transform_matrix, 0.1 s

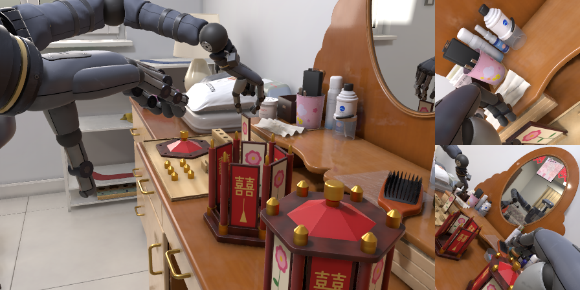R 401 -330 322, 34 37 -86, 58 64 50, 96, tips 15 -12 123, 21 106 124, 4 106 125, -13 107 122, -28 104 102. L 633 385 178, -4 17 -98, -97 -24 0, 24, tips 15 -27 125, 23 -66 126, 7 -67 126, -10 -40 66, -21 -39 59. Base. Camera 464 -749 462, 7 94 -32, 100 -7 1
right matrix: -0.743 0.579 0.335 0.401 0.669 0.642 0.374 -0.330 0.001 0.502 -0.865 0.322; gripper: 0.096; thumb: 0.015 -0.012 0.123; index: 0.021 0.106 0.124; middle: 0.004 0.106 0.125; ring: -0.013 0.107 0.122; little: -0.028 0.104 0.102
left matrix: 0.236 -0.971 -0.044 0.633 -0.956 -0.240 0.170 0.385 -0.175 0.002 -0.985 0.178; gripper: 0.024; thumb: 0.015 -0.027 0.125; index: 0.023 -0.066 0.126; middle: 0.007 -0.067 0.126; ring: -0.010 -0.040 0.066; little: -0.021 -0.039 0.059
base: 0.000 0.000 0.000

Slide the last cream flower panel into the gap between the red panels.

right matrix: -0.743 0.579 0.335 0.401 0.669 0.642 0.374 -0.330 0.002 0.502 -0.865 0.322
left matrix: 0.235 -0.971 -0.044 0.633 -0.956 -0.239 0.170 0.385 -0.176 0.002 -0.984 0.165; gripper: 0.015; thumb: 0.015 -0.032 0.124; index: 0.023 -0.062 0.126; middle: 0.006 -0.063 0.125; little: -0.021 -0.039 0.060
